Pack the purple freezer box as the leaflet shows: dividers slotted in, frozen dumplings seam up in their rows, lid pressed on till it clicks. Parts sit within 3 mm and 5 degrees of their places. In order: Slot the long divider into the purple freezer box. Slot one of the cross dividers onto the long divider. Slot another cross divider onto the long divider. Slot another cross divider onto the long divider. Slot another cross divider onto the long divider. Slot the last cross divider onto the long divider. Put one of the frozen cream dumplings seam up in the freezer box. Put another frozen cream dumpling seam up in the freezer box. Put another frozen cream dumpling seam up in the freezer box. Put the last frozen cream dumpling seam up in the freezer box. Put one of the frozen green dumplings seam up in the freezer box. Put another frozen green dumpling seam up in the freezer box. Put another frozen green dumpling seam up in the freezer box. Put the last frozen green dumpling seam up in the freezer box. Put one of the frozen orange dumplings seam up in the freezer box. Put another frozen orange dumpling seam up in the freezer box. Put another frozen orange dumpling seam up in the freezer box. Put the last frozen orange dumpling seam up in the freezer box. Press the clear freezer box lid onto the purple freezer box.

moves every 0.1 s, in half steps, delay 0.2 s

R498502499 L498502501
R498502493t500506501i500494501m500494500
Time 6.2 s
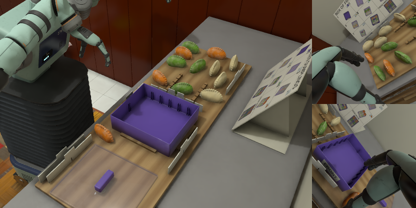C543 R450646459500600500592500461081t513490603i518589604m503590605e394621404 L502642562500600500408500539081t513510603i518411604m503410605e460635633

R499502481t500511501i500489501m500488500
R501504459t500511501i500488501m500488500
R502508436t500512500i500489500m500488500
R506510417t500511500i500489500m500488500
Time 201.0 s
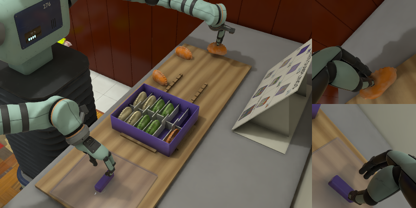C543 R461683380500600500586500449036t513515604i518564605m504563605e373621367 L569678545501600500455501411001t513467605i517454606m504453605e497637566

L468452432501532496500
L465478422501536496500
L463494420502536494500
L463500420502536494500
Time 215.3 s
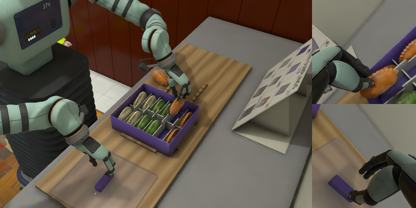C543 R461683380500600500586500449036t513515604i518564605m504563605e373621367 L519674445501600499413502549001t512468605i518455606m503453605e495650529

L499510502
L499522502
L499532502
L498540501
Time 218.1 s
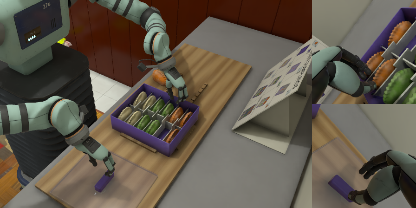C543 R461683380500600500586500449036t513515604i518564605m504563605e373621367 L517682454501600500429501571014t513474604i518447606m503447605e495653545

L490502539500538500500
L490502539499536502500
L490502539499536502500
L490502537500536500500
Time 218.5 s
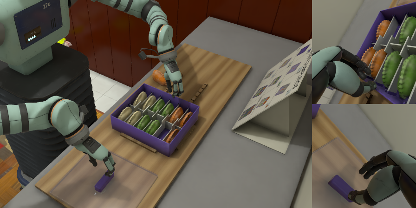C543 R461683380500600500586500449036t513515604i518564605m504563605e373621367 L514682462501600500452500588014t513474604i518447606m503447605e494651556

L490502537500536500500
L490502539502536501500
L490502539502538501500
L490502537499538502500
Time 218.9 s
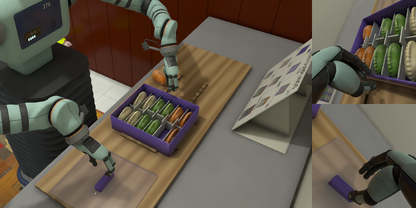C543 R461683380500600500586500449036t513515604i518564605m504563605e373621367 L512682471501600500481500598014t513474604i518447606m503447605e493648565

L490500537499536502500
L490502539502536501500
L490502537502536501500
L490500537500536500500
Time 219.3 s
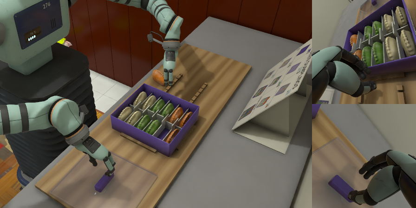C543 R461683380500600500586500449036t513515604i518564605m504563605e373621367 L510682479500600500510500600014t513474604i518447606m503447605e492646571

L490502539500538500500
L490504539502538501500
L488502536502536501500
L488502536500536500500
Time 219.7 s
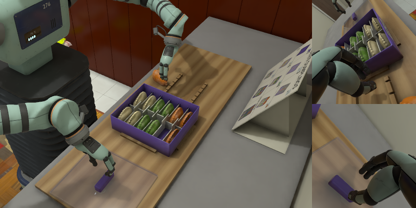C543 R461683380500600500586500449036t513515604i518564605m504563605e373621367 L508682487500600500537500593014t513474604i518447606m503447605e491644574

L490504537500536500500
L490506537502536501500
L490504539502538501500
L488504536502536501500
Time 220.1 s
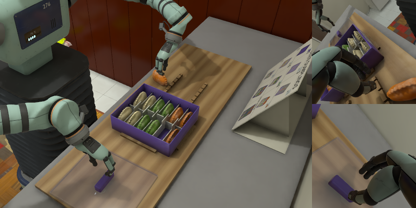C543 R461683380500600500586500449036t513515604i518564605m504563605e373621367 L506683495501600500561500579014t513474604i518447606m503447605e490643577

L489504532502532501500
L491504525499526502500
L495504517500516500500
hold
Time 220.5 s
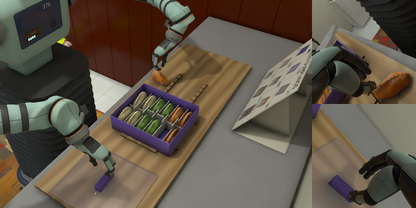C543 R461683380500600500586500449036t513515604i518564605m504563605e373621367 L505683502500600500577500563014t513474604i518447606m503447605e490641578

hold
hold
hold
L499514502
L499528502500498500500
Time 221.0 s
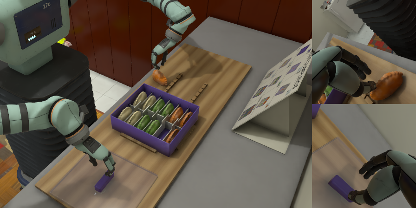C543 R461683380500600500586500449036t513515604i518564605m504563605e373621367 L504683503500600500580500560014t513474604i518447606m503447605e490641578

L500532500
L500530500t500498500i500504500m500503500
L498524501t500496500i500506500m500505500
L498518501t500496500i500506500m500505500
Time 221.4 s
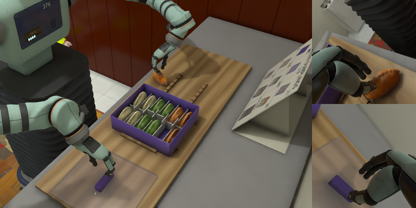C543 R461683380500600500586500449036t513515604i518564605m504563605e373621367 L505690503500600500580500561012t513473604i518449606m503449605e489644577

Lt500496501i500507500m500505500
Lt500496500i500507499m500505500
L498502499t500495500m500501500
Lt500496499m500501499
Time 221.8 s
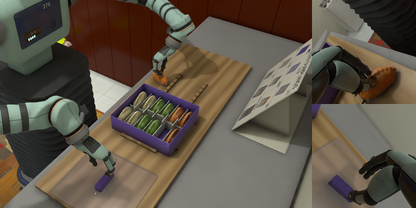C543 R461683380500600500586500449036t513515604i518564605m504563605e373621367 L505692503500600500580500561003t513470605i518455606m503454606e489646577

Lt500494498i499504499m500501499
hold
L498494501
L498482501
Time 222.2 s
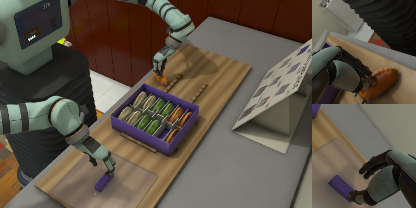C543 R461683380500600500586500449036t513515604i518564605m504563605e373621367 L505692503500600500580500561002t513469605i518456606m503454605e489646577

L499462498500498500500
L498438491500494500500
L499430479500484500500e514470495
L500438463500474500500
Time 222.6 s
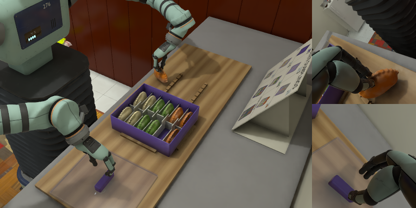C543 R461683380500600500586500449036t513515604i518564605m504563605e373621367 L505681502501600500577500564002t512469605i517456606m503454605e490641578

L498456454499468502500
L499474450499464502500
L499486448500464500500
L499494448498464499500
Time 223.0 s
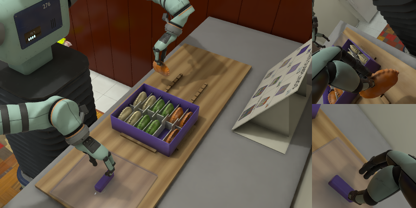C543 R461683380500600500586500449036t513515604i518564605m504563605e373621367 L505672491500600501559500581002t512469605i517456606m503454605e493638575

L497500448498462499500
L497500448498462499500
L499502450498464499500
L499502448498464499500
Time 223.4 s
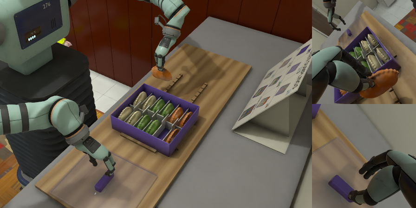C543 R461683380500600500586500449036t513515604i518564605m504563605e373621367 L505672481500600501538500593002t512469605i517456606m503454605e495639570

L497502448500462500500
L499500448501462498500
L499500448499464498500
L499502450499464498500
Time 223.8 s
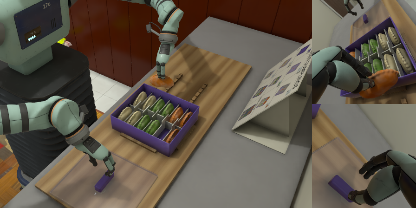C543 R461683380500600500586500449036t513515604i518564605m504563605e373621367 L505672469499600501510499599002t512469605i517456606m503454605e497640563

L499502450498462499500e508512455
L497502448498462499500t502496499i500503499m500502499e507512450
L497502448501464498500e506506446
L499502448501464498500
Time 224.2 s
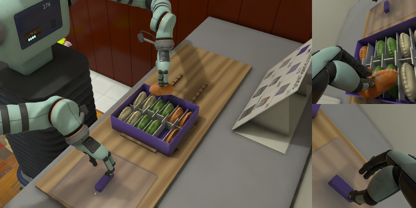C543 R461683380500600500586500449036t513515604i518564605m504563605e373622366 L505672456499600500479500598002t513469605i518456606m503454605e499642553

L499502448499462498500
L499502450499462498500
L499502450500462500500
L499502448500464500500
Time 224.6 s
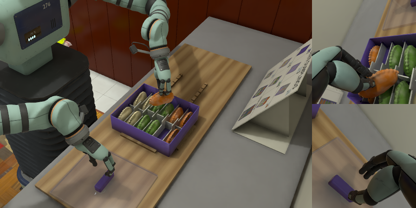C543 R461683380500600500586500449036t513515604i518564605m504563605e373621367 L505672446500600500456500590002t513470605i518457606m503454605e500642540

L499504448501464498500
L499506450501462498500
L499508450499462498500
L499508450499464498500
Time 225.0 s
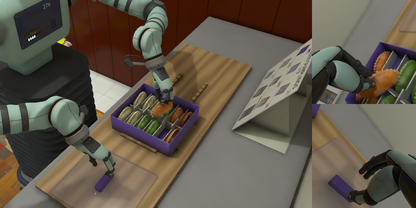C543 R461683380500600500586500449036t513515604i518564605m504563605e373621367 L505672434499600501432499574002t513470605i518457606m503454605e498641525

L499508458501470498500
L498508470501478498500
L498506483501486498500
hold
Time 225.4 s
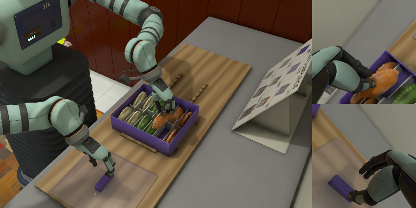C543 R461683380500600500586500449036t513515604i518564605m504563605e373621367 L505674424500600500417500556002t513470605i518457606m503454605e494641512

hold
hold
L499500502498494499500
L499500502498488499500
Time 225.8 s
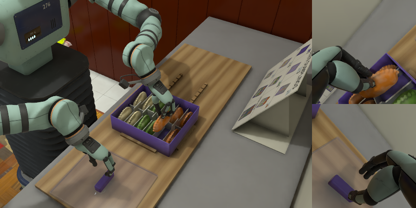C543 R461683380500600500586500449036t513515604i518564605m504563605e373621367 L505674424500600500416500554002t513470605i518457606m503454605e494641511

L500500500498484499500
L501502502499484498500
L501506502t501494498i500501499
L499510502
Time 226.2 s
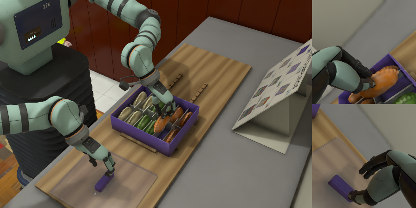C543 R461683380500600500586500449036t513515604i518564605m504563605e373621367 L506674424501600499411501545002t513470605i518457606m503454605e493641509

L498522501
L498532501
L499540504
L499544502
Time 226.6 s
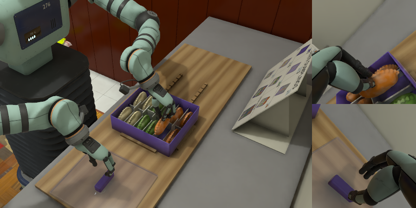C543 R461683380500600500586500449036t513515604i518564605m504563605e373621367 L505680424501600499410501544001t513470605i518457606m503454605e492643509

L499540502
L499534504
L499528502
L499522502t501496499m500501500
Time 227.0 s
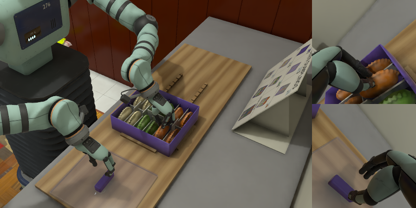C543 R461683380500600500586500449036t513515604i518564605m504563605e373621367 L506688424501600499410501544001t513470605i518457606m503454605e490647510

L498514501t500499500m500501500
L498508501t500501500i500499500m500499500
Lt500501500i500498501m500498500
Lt500501500i500497501m500497500
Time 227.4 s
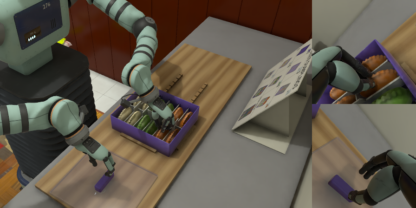C543 R461683380500600500586500449036t513515604i518564605m504563605e373621367 L505691424501600499410501545003t512472605i518458605m503454605e490649510

Lt500502500i500496501m500497500
Lt501505500i500492501m500494500
Li500490500m500496500
Lt500502499
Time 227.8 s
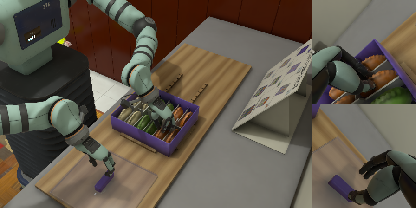C543 R461683380500600500586500449036t513515604i518564605m504563605e373621367 L505691424501600499410501545008t512474605i517455606m503450605e490649510

Lt500498499i500493499
Li500498499
L499496504
L499484504
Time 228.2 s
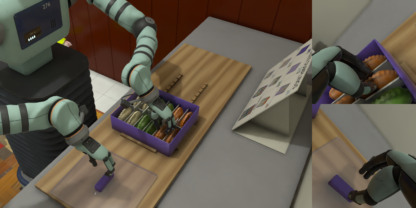C543 R461683380500600500586500449036t513515604i518564605m504563605e373621367 L505691424501600499410501545015t513475604i518446606m503448605e490649510

L503470511499500502500
L511458530501502502500
L521460555502506501500
L529476578502510501500e535486580
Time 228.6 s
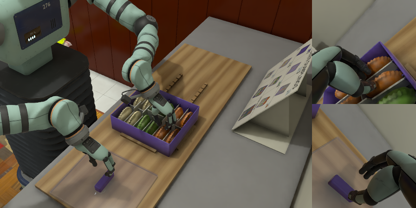C543 R461683380500600500586500449036t513515604i518564605m504563605e373621367 L507683428500600499411500546014t513474604i517447606m503448605e492647513

L536488592500512500500
L536494599500514500500
L535496600502514501500
L537496601501512502500
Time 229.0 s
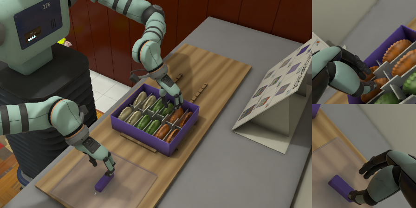C543 R461683380500600500586500449036t513515604i518564605m504563605e373621367 L515680448501600499416501554014t513474604i517447606m503448605e498645533

L538494599501512502500
L538494599502514501500
L536496599500514500500
L535496600500512500500
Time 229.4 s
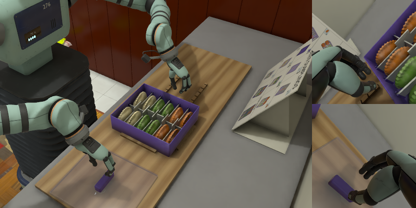C543 R461683380500600500586500449036t513515604i518564605m504563605e373621367 L522679467500600500421500561014t513474604i517447606m503448605e499641556

L535496594502512501500
L531496585502510501500
L524496566500508500500
L515498543
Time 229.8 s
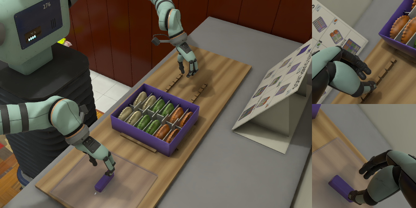C543 R461683380500600500586500449036t513515604i518564605m504563605e373621367 L531677489500600500427500569014t513474604i517447606m503448605e494634575

L508500523500502500500
hold
hold
hold
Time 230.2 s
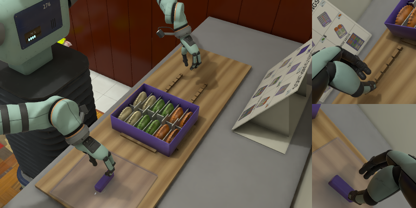C543 R461683380500600500586500449036t513515604i518564605m504563605e373621367 L533677493500600500428501570014t513474604i517447606m503448605e492631580

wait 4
R501512498
R501526498
R501538498
R498544499
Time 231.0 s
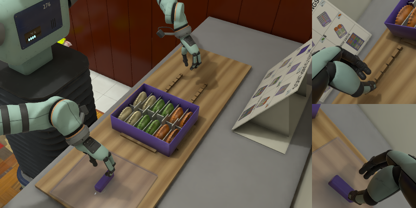C543 R462685380500600500586500449036t513515604i518564605m504563605e374623367 L533677493500600500428500570014t513474604i517447606m503448605e492631580

R498544501
R498540501t500504500i500497500m500497500e507516504
R498532499t500506500i500495500m500495500 L498502501
R498522499t500506500i500495500
